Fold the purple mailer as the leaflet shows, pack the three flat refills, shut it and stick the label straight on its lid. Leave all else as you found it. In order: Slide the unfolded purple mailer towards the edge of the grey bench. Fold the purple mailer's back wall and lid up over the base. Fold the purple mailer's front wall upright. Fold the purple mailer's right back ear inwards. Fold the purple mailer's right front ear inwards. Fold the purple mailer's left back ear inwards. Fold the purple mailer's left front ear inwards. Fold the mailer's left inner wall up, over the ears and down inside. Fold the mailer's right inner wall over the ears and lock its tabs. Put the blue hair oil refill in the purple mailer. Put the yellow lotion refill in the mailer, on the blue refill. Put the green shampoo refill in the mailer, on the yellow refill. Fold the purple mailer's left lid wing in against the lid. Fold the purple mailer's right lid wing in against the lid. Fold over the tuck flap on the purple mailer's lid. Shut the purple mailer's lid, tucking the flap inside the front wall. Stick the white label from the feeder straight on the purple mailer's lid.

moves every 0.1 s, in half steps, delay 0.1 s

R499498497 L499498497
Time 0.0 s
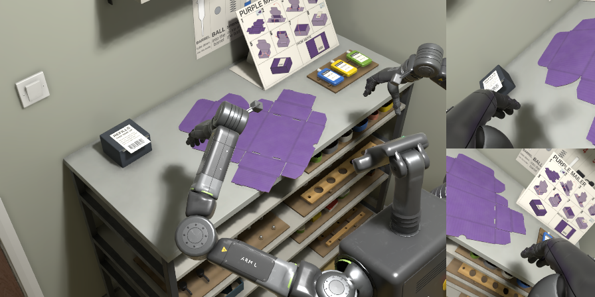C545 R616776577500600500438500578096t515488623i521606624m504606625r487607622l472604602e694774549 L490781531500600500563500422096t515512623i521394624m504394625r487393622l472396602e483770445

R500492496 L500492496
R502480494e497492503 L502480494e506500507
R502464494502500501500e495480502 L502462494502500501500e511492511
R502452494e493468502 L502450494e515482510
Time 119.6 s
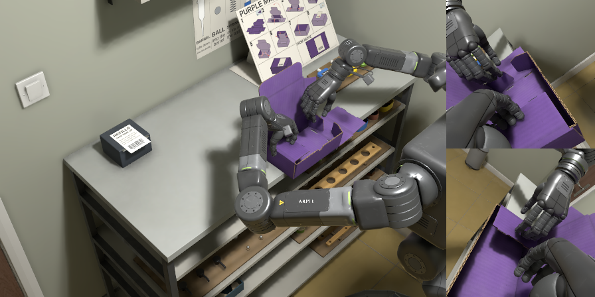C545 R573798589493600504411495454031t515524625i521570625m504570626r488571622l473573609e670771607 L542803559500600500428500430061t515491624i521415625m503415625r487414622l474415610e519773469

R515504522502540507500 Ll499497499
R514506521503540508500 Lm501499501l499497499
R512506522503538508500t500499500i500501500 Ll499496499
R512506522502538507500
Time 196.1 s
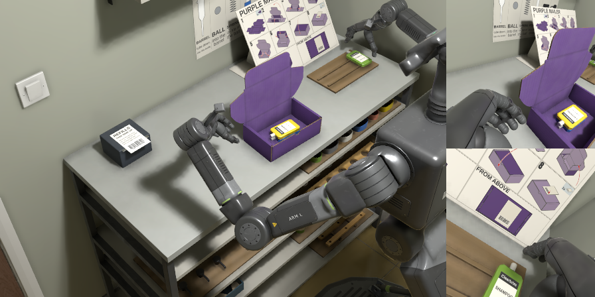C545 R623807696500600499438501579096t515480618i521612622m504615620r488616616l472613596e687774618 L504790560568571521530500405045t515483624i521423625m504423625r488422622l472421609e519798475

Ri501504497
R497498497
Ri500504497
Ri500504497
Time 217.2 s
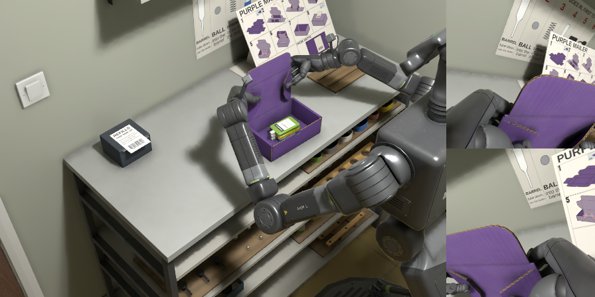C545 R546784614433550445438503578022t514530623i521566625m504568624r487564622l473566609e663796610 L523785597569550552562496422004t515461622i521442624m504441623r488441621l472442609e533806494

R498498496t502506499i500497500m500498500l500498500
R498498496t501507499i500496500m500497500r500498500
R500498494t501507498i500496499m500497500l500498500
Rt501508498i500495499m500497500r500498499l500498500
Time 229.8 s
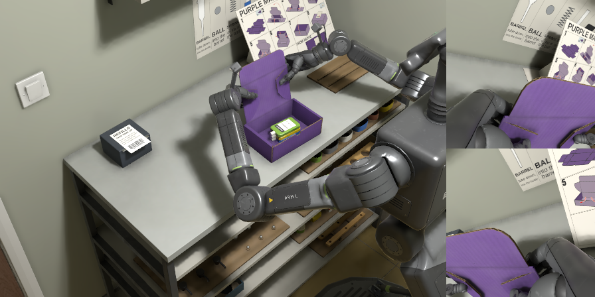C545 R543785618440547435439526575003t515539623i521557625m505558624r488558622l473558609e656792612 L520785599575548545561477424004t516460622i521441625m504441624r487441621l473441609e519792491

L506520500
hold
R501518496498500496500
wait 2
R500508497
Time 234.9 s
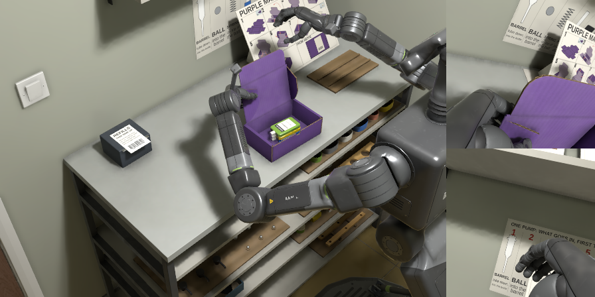C545 R540748631428567518454434559046t515517624i521577625m504578625r488578622l473580609e648780617 L520785599575548545561477424003t516460622i522442625m505441624r488441622l473441609e519793491

R411510461521514498500e405504467 Lt497477489i498516493r500503499
R417516448511508500500
R449510461
R482502484
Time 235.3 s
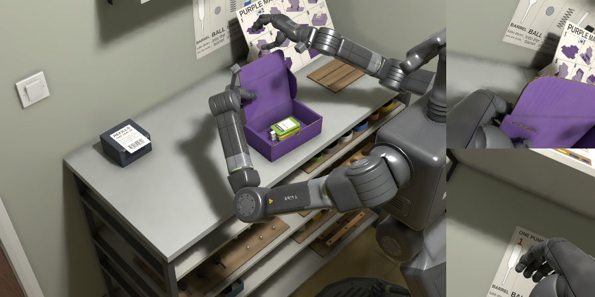C545 R523751624431564532457427553046t515516624i521577625m504577625r488577622l473580609e632780611 L520785599575548545561477424003t516460622i520442624m505441624r487441622l473441609e519793491

hold
hold
hold
hold
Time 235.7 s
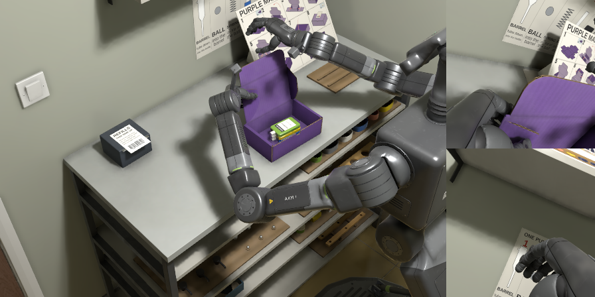C545 R522751623431564533458427553046t515516624i521577625m504577625r488577622l473580609e631781611 L520785599575548545561477424003t516460622i520442624m504441624r487441622l473441609e519793491

hold
R504500501
hold
R504498501
L507518498
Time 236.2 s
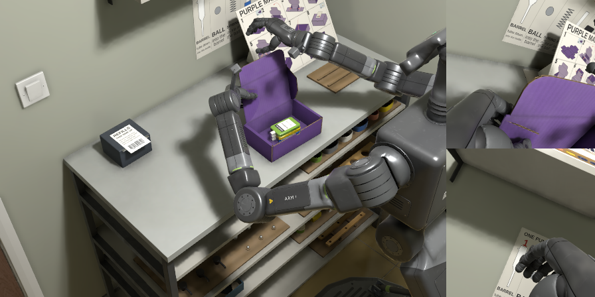C545 R522751623431564533457427553046t515516624i521577625m504577625r488577622l473580609e632781611 L520785599575548545561477424003t516460622i520442624m504441624r487441622l473441609e519793491

hold
Lt496478489l500501500
R504502498
R507508496
R507514493
R508516491
R507514493
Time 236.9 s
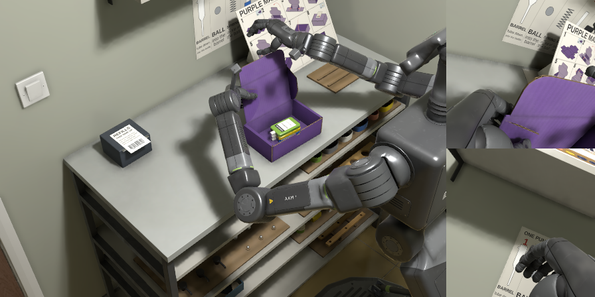C545 R523753622431564532457427553046t515516624i521577625m504577625r488577622l473580609e633783610 L520785599575548545561477424004t516460622i520442624m504441624r487441622l473441609e519793491

hold
hold
hold
R515504484t499496500
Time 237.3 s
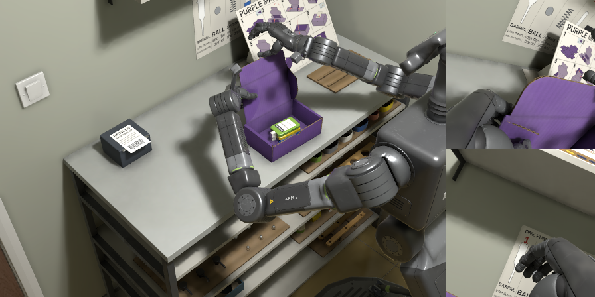C545 R524754622430564533458427553043t515519624i521577625m504577625r488577622l473580609e633783610 L520785599575548545561477424004t515460622i520442624m504441624r487441622l473441609e519793491

R527506468
R534514458501502499500t499494500
R533522459501504496500t499490501e511516497
R528536464497506489500t499486501 Li500513494m500505498
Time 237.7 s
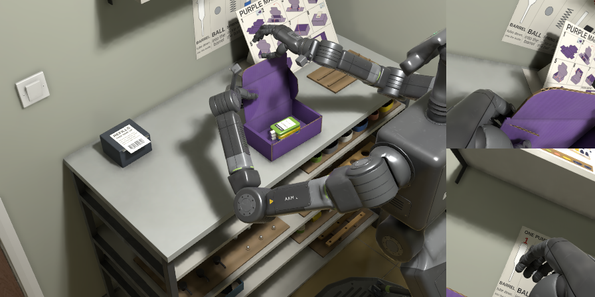C545 R530754614431564534458426553035t516527623i521577625m504577625r488577622l473580609e635786610 L521785599575548545561478424004t514462622i520444624m505442624r487441622l473441609e519793491

R522548471491506483500t498482502
R512556478485504478500t497479502
R505556488481504477500t497481501l500499500
R500542497476504475500t498489500
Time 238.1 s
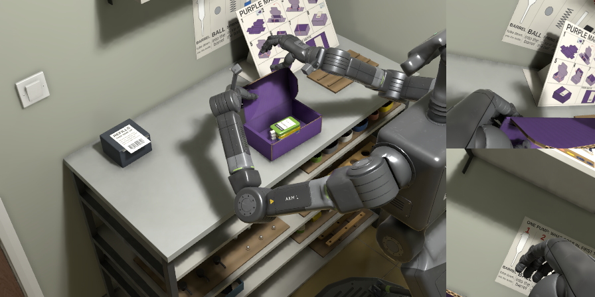C545 R534763609441575530451437561048t515514625i521577625m504577625r488577622l473580609e634787608 L520785599575548545561477424004t514461622i521443624m504442624r487441622l473441609e519793491

R499532501475504474500
R499524504474502473500t498492500 Lt499476489l499501500
R499524504474502473500t499498500i500498500m500498500r500498500l500498500
R499524504472502474500t500502500m500499500
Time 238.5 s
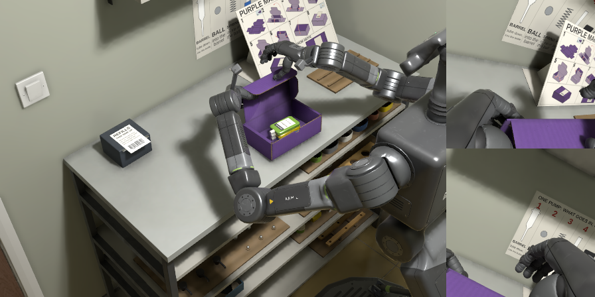C545 R534767609454587518444456570047t515515625i521577625m504577625r488577622l473579609e628784607 L521785599575548545560478424004t514462622i521444623m504442624r487441622l473441609e519793491

R497528503472502474500t500508499i500495500m500497500r500498500l500498500e476476499
R496530504472500471500t501513498i500492499m500495499e480468506 Li499513495l499502499
R496532504474500473500i500492499m500495499r500499500e483460509
R496528504475500474500t499494501i500502500m500500501e488458510
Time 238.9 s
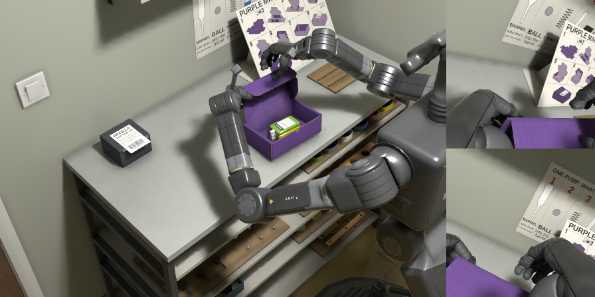C545 R534771609471596501439481577029t516527623i521570625m504573625r488575622l473577609e623777608 L520785599575548545560478424004t514461622i521443624m504442624r487441622l472441609e519793491

R496524504475500474500t499489503m500502501r499499500l499499500e490456510
R497524503475500474500t499486503e488458508
R497524500474500475500t499486503m500500499r500499500l500499500e487460505
R499526499474500475500t499486502l500499500e487462502
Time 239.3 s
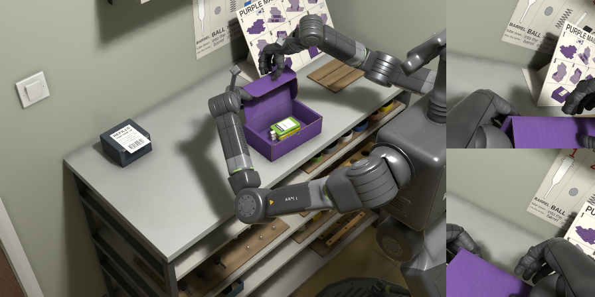C545 R534773608489598481438508578032t515526623i521573625m504573625r487574622l472576609e620767610 L520786599576547545560478423004t514461622i521443624m504442624r487442622l472442609e520794491

R499526499474500475500t500486502i500499500m500499500r500499500e484462499 Lt501476489l500501500
R499522499476500475500l500499500e484462496
R500518500477500478500e483464495
R501510499485500486500t499501500e490478496
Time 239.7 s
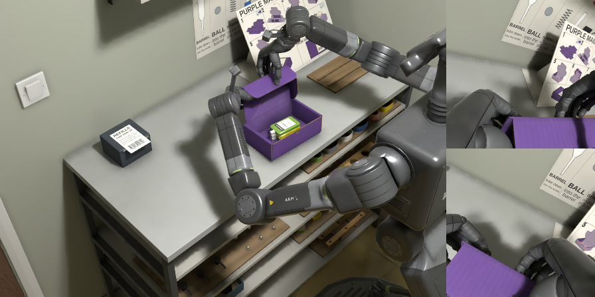C545 R533776608504594466440529575045t515512625i521572625m504573625r487573622l473575609e617758609 L520786599576547545560478423004t514461622i521443624m504442624r487442622l473442609e520794491

Rt500508499i500498500m500498500r500495500l500495500
Rt501518497i500494499m500496499r500494500
Rt502527494i500489498m500493498r500496499l500496500
Rt502527495r501495499
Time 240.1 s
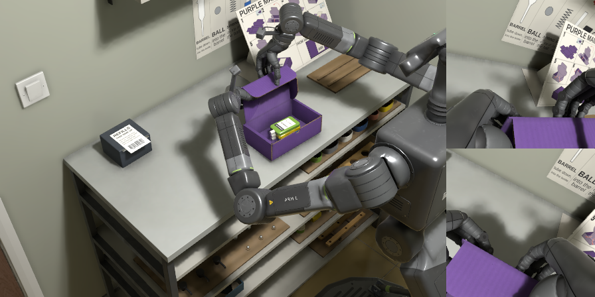C545 R533777607508592462442535573039t515517624i521571625m504572625r487572622l473571609e616757609 L520786599576547545560478423004t514461622i521444624m504442624r487441622l473442609e520794491

Rt501520496l500498500
Rt500510499i499494499m500496499r500497499
Rt499503500i500498500m500498500r500498499 Lt501475488m500504498
L506510503
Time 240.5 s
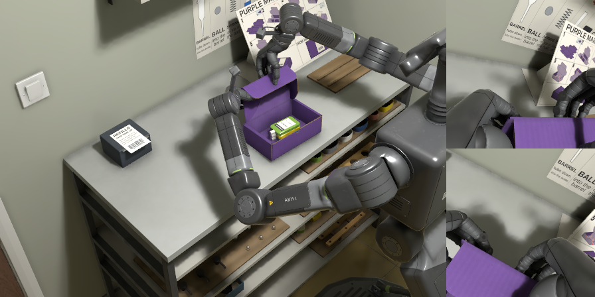C545 R533777607508592462442535573035t516521624i521570625m504571625r487571622l472569609e616757609 L520786599576547545560478423004t514462623i521444624m504442624r487442622l473442609e520794491

L506504503
Rt499502500i500499500r500499500 L506502503t501478490i499511495m500503499l499500500
Rt500501500m500499500 L504502501496498504500t501480492i500510496
Rt500501500 Lt501489496i500506498m500502499r500501500
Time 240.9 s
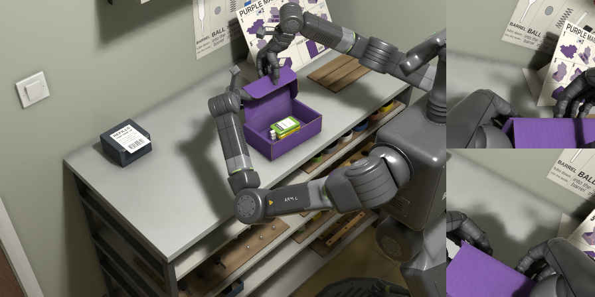C545 R533777608508592462442535573036t516520624i521571625m504571626r487571622l473569609e616757609 L520786599576547545560478423004t514462623i521444624m504442624r487441622l472441609e520794491

Rt499500500i499500500 L504504498499498504500t500499500i500501500m500501500r500501500l500501500
L504504498499500504500t500501500i499499500m500499500r500499500l500499500
Ri500501500 L504504498499500504500i500499500m500498500r500498500l500498500
Rt500501500 L504502498500498506500m500499500r500499500l500499500
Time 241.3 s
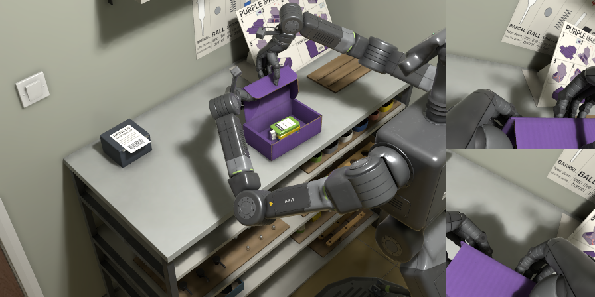C545 R534777607508592462442535573038t515517625i520571625m504571626r487570622l473569609e616757609 L520786598575548546560480423008t514464623i520442624m504441624r487440622l472440609e520794490

Rt500504500m500502500r500502500l500506500 L503500497502498504500t500500499i500499500m500499500r500499500l500499500
Rt500506500i500501500 L503502494502500504500t500505500i500495500m500495500r500495500l500495500
Rt500507500r500502500 L503510491t501510501i500491501m500492501r500492499l501492500
Rt500507500 L503512491i500494501m500495501l500492500
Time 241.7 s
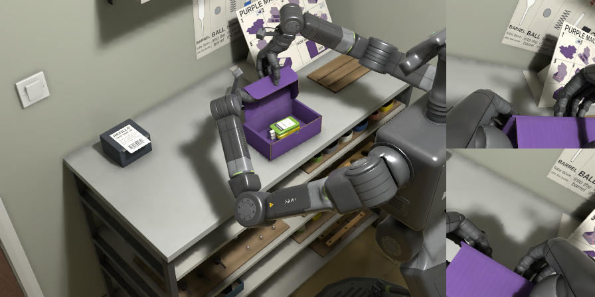C545 R534777607508592462442535573038t515519625i521572625m504573626r487572622l473574609e616757609 L520787597573550546561482423018t514470623i521437625m504436624r487435622l473435609e520795488

Rt500505499 L500508492t501511501i500493501m500494501r500493500l500492500
L498500493t501508500r500496500
Rt500504499 L497498494t501508500i500494500m500495500r500496500l500495500
L497498494t501505500m500496500r500497500
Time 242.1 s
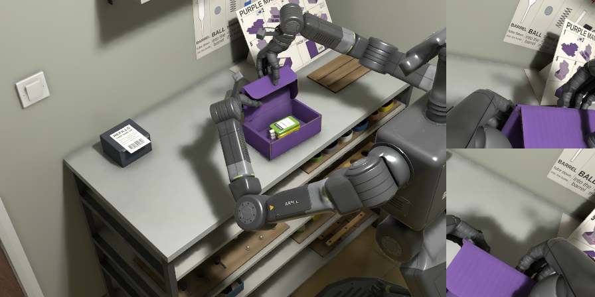C545 R534777607508592462442535573036t515521624i521573626m504573626r487573622l473575609e616757609 L520789596573550547561482423035t515480624i521431626m504430625r487429622l473427609e520796487

L497498494t501505500i500496500m500496500r500496500l500496500
L496498493t501505500i500495500m500495500r500496500l500495500
L494496492
Rt499504500 L492498488t500503500i500496500m500496500r500496500l500496500
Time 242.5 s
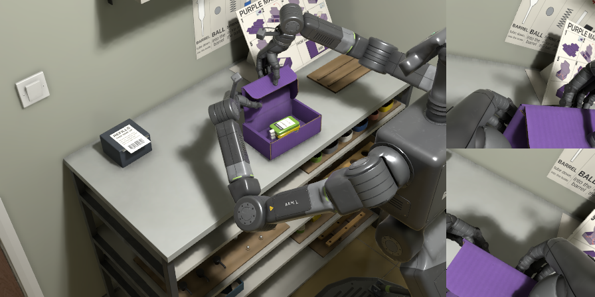C545 R534777607508592462442535573036t515521624i521573626m504573626r487573622l473575609e616757609 L518788595573550547561482423048t516487624i521424625m504424625r487424622l473421609e519796485

L491498486t500499500
L488498486t499500500i500496500m500496500r500495500l499496500
L487498488
L480500487t500502500i500495500m500496500r500496500l500496500
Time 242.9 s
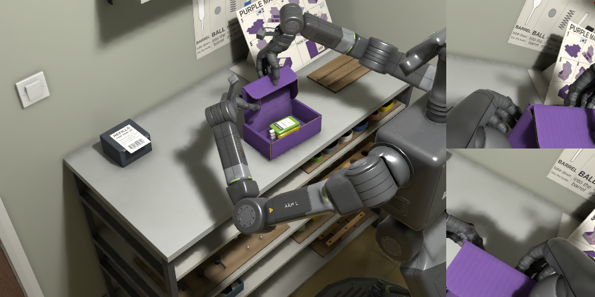C545 R534777607508592462442535573036t515522625i521573626m504573626r487573622l473575609e616757609 L516788592573550547561482423052t515488624i521421625m504420625r487420622l473417609e519796483

Rt500503499 L471500484i500497500m500497500
L464506483506502503500t500499500i500501500m500501500r500501500l500501500
L465518484516508512500i500502500m500501500r500501500l500502500
L465536497523516516500i501500500m499500500r500503500l500503500
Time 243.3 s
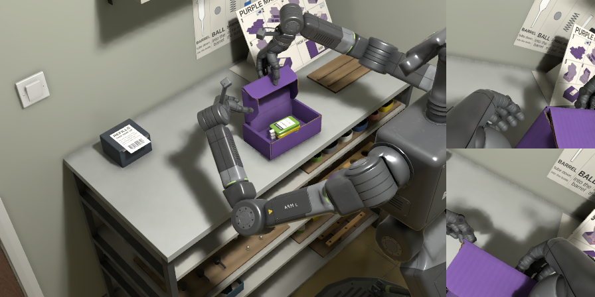C545 R534777607508592462442535573036t515521624i521573626m504573626r487573622l473575609e616757609 L510790589573549547560485422055t515488624i521418625m504418625r487418622l473416609e518796481

L458548518520524513500t500494500i500502500m500501500l500502500
L463554537513528509500t500498500m500502500
L476548546506528505500t500496500m500501500r500503500l500502500
L487544546503526503500t501488498i500507499m500504499r500502500
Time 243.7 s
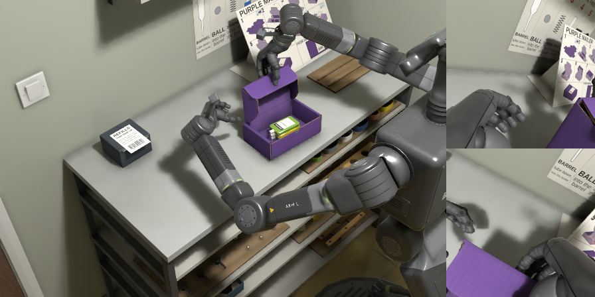C545 R534777607508592462442535573037t515521624i521573626m504573626r487573622l473575609e616757609 L502800593577550540547500412050t515485624i521420625m504420625r487420622l473418609e520793492

L499540545501522501500t500500501i500501500m500501500
L531540548499520501500t500495500i500504500m500503500
L568536553499518501500t499506501i500499501m500501501
L588532549499516501500i500499500m500501500
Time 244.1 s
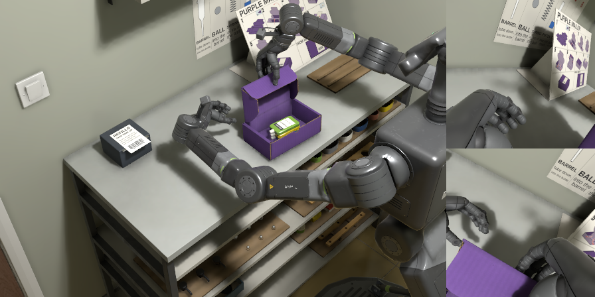C545 R533777607508592462442535573037t515521624i521573626m504573626r487573622l473575609e616757609 L505808603582550528532500405041t515479624i521424625m504422625r487422622l473420609e523786508

L588524544499512501500t500504500
L578512531
L564502519
L541500508
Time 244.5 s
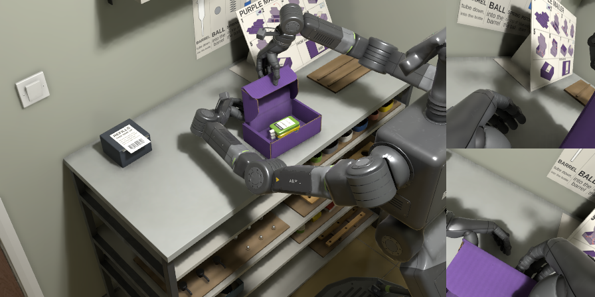C545 R534777607508592462442535573037t515521624i521573626m504573626r487573622l473575609e616757609 L523812611584550521525500403046t515483624i521423625m504423625r487422622l473420609e529791511

hold
Rt499504500 Lt500501500
hold
Lt500502500
Rt499505500
hold
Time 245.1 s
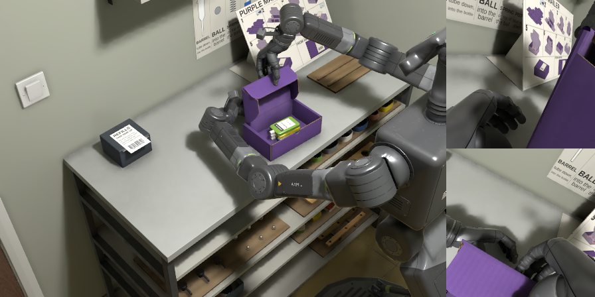C545 R534777607508592462442535573038t515520625i521573626m504573626r487573622l473575609e616757609 L524812611584550522525500403045t514483624i521423625m504423625r487422622l473420609e530792511

L504496498t501502500
hold
Rt499506499
Lt501503500
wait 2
Rt499506499
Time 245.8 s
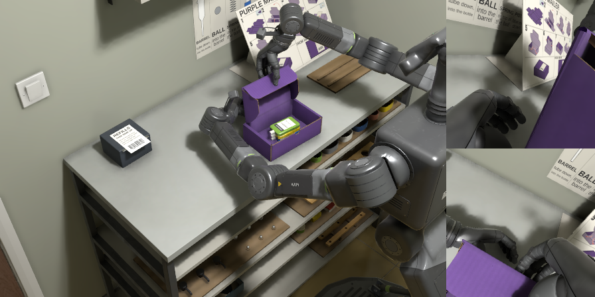C545 R534777607508592462442535573037t515521625i521573626m504573626r487573622l473575609e616757609 L525812611584550522525500403045t514483624i521423625m504423625r487422622l473420609e530792511

R507502496507502504500 L503498500500502500500t502503501
R517500488517504514500t499506499e533504523 L503498503t502504501
R525502479526502519500t500506498e548506531 L504496504501502501500
R529504472530500520500
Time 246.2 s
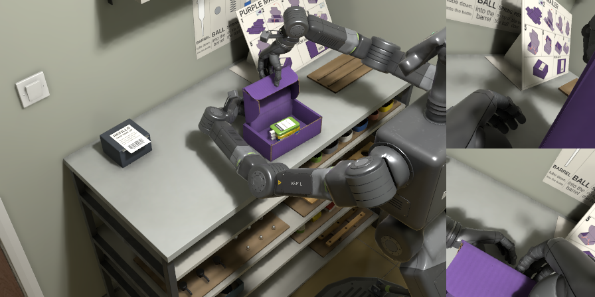C545 R536777605500596471441523577036t516522624i521573626m504573626r487573622l473575609e622757613 L525812612584550521524500403048t515485625i521423625m504423625r487422622l473420609e530791512

R530510465530500517500 Lt501501500
R530512462533500514500t498505499 L501500499
R528516464534500510500 Lt501500499
R528520464537500507500i500499500m500499500
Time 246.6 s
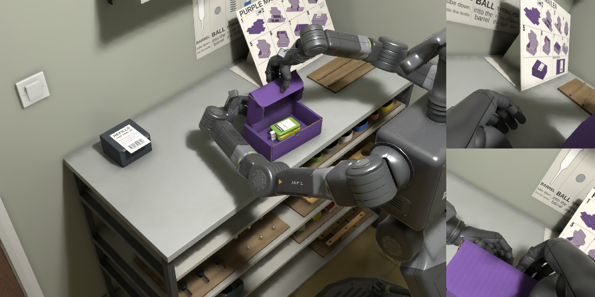C545 R541778599490599494439499579036t516522624i521573626m504573626r487573622l473575609e626761615 L525812612584550521523501403048t516486625i521423625m504423625r487422622l473420609e530791512

R528524464536502506500t499503500i500497499m500498499r500499500l500495500 Lt499499500
R527528465536502506500t499506499i500495499m500497499l500494500 Lt499498500
R526534467534502510500i500496499
R527538468533502514500r500499500
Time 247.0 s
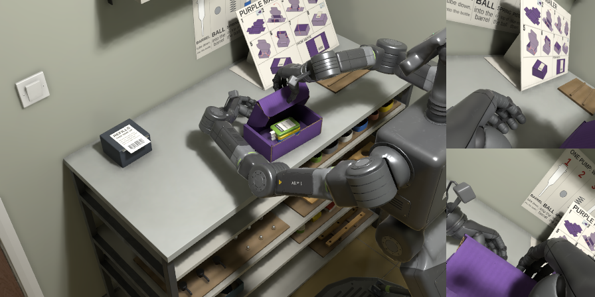C545 R545782592484597518441476577035t516522624i521571625m504572625r487572622l473569609e626762614 L525812612584550521524501403047t516484624i521423625m504423625r487422622l473420609e530791512

R527544468532502519500i500498500m500499500e503522497
R526546472529500522500r500499500
R523546475529500522500
R520548478528500520500i500497500
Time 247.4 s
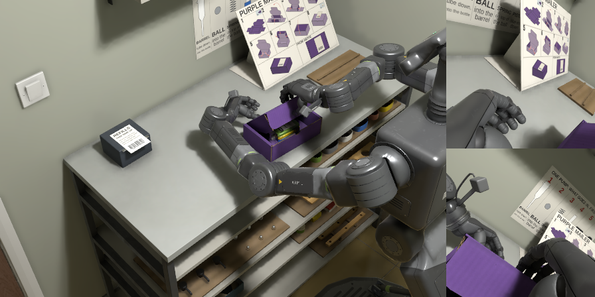C545 R550790587471588538447452570035t515523624i521572625m504573625r487572622l473569609e626767613 L525812612584550521524501403046t515484624i521423625m504423625r487422622l473420609e530791512

R516546480528500520500t501506500r500499500
R515548481529500522500
R512538484517500514500t501503500i500499500m500499500e491520489
R509522487494500497500t500500499i500500499m500500501r500501500e498508496
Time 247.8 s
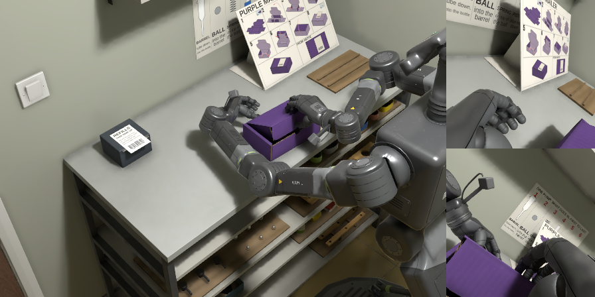C545 R552798584460575552454434560034t516523624i521572625m504573625r487571622l473569609e625773610 L525812612584550521524501403046t515483624i521423625m504423625r487422622l473420609e530791512

R507506490478500485500i500500499m500500499
R508502491474500478500t500500499i500501500m500501499r500501500l500501500
R508504491472500477500i500499500m500499499
R507504493472500480500t500498500i500500501m500499500r500501500l500502500
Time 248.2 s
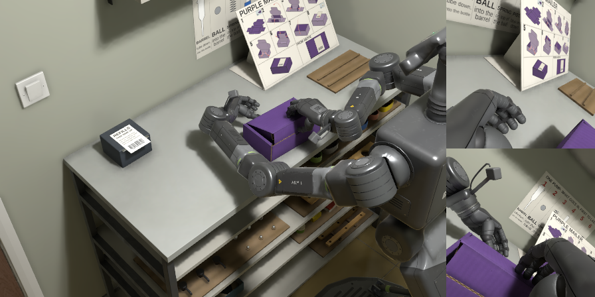C545 R554800582471587539447451569038t515522623i521574625m504575625r487573622l473569609e626774611 L525813612584550521524501403046t515483624i521423625m504423625r487422622l473420609e530791512

R505504494472500480500t500497500i500502500m500501500r500503500l500504500
R505504494472500480500m500501500r500503500l500503500e504500504
R505512494478500482500m500501500
R505528494485500489500m500499500
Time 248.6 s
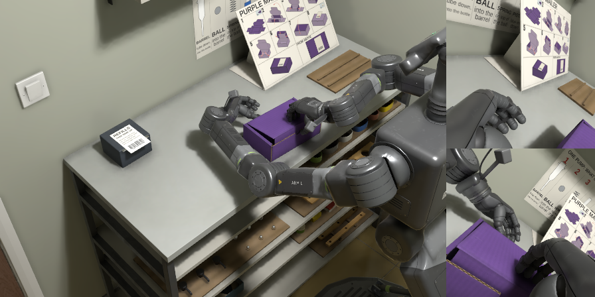C545 R555802580483596522442472576043t515519623i521576625m504579625r487576622l473573609e627774611 L525813612584550521524501403046t515483624i521423625m504423625r487422622l473420609e530791512

R504532496
R503520497m500497499
R503504497500500500500
Rm500497500
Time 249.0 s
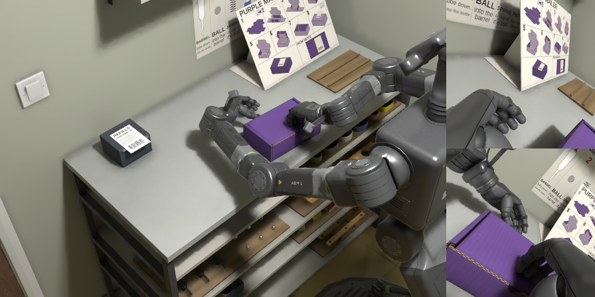C545 R555806580485597520441475577044t515519623i521577625m504579625r487576622l473573609e628777611 L525812612584551521524501403046t515483624i521423625m504423625r487422622l473420609e530791512

Ri500499500m501496500
R501498501499498499500i500498500 L496496496
R503470506499492499500 L467484483
R503442514498486496500t500499501r500501500l500506500 L434472466
R504444525498476496500m499500500 L419460449500496506500e458466475
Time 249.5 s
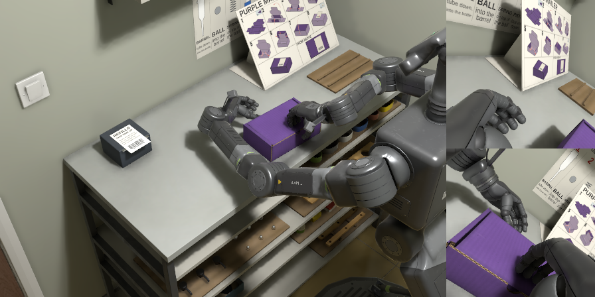C545 R556803581485597519438476575041t515519623i521576625m505575625r487576622l473573609e629774613 L520811610584550521524501403046t515483624i521423625m504423625r487422622l473420609e527788511

R504468531498468493500r500500499l500503500 L424456440502492510500e457486449
R507484537498462493500r500499500 L434450433502486518500
R507486537498462493500 L447446428504480523500
R507488537498462496500t500505500i500498500m500499500e567476527 L449442425504478525500
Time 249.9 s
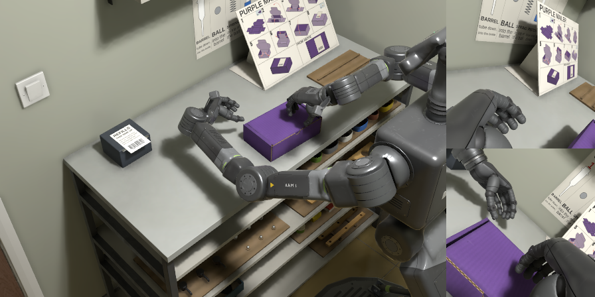C545 R556796588487598514420481556043t515518624i521575625m504576625r487576622l473578609e641768619 L503801596575559529532505406046t515483624i521423625m504423625r487422622l473420609e519789497

R507488537498462496500t500502500r500499500l500499500 L452446428504478525500
R508490538498462493500t500504500 L458464445509482528500
R507490537498462493500t499500500i500499500m500499500r500498500l500498500 L469482466514488529500
R506490538497462494500t500503500i500499500 L471494478517490529500
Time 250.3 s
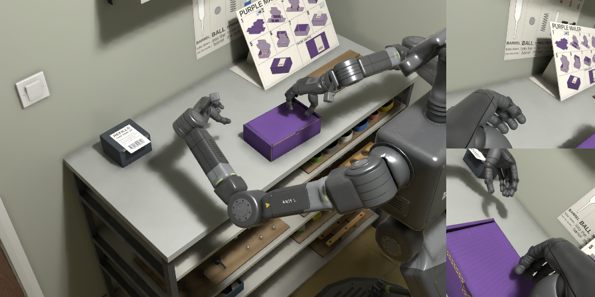C545 R557795595489599509407486533037t515522624i521573625m504574625r487575622l473576609e653764623 L494794585558570542542518411046t515483624i521423625m504423625r487422622l473420609e516792482

R506488538497464494500t500499500m500499500 L471496478518488530500
R506488538498464493500t500503500i500499500r500499500 L468498476518488530500
R507488537498462493500t500507499i500497500m500498500r500499500l500499500 L467496474519486529500
R507488537498462493500t500501500i500500501m501500500 L465496473518486528500
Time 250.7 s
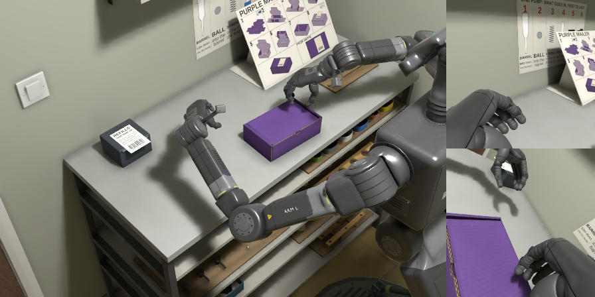C545 R558793602491599506401491511035t515523624i521572625m504574625r487573622l473576609e660761625 L487794582541574554544536417046t515483624i521423625m504423625r487422622l473420609e517796474

R507490537498462496500t500503499i500498500m500498500r500499500l500498500 L465496473517484529500
R504490537500462494500t500496501i500499500r500499500 L464498472517484529500
R506490538498462493500t500498501r500498500e494490500 L462498470517484529500
R505488535498462493500m500499501e486488501 L464498469517484529500
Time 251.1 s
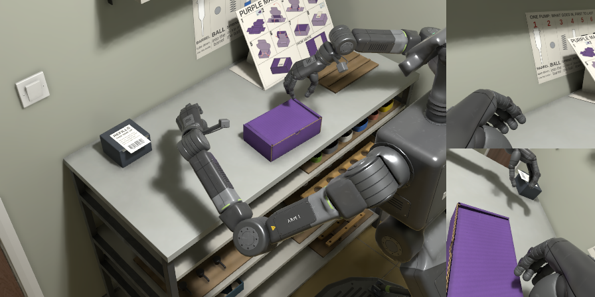C545 R559791610494600503401495485031t515524624i521570625m504571625r487572622l473574609e661759625 L479793577519573566543554428046t515483624i521423625m504423625r487422622l473420609e520800466

R505490535498462493500i500499500m500498501l499498500e482492499 L463496466517482529500
R506490535500462494500t500501500m500498500r500499500e474498498 L465500464515480528500
R504488534500464494500l500499500e470496497 L465498464515480528500
R505494521498476496500e477498498 L466500463514480526500
